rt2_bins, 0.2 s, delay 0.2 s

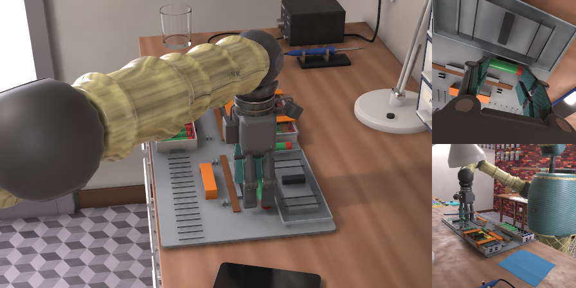R 729 -39 37, 0 0 -100, 10 -99 0, 64. Camera 618 -1033 713, 4 86 -51, 100 -6 -2

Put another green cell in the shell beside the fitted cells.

0 126 133 146 128 127 134 129
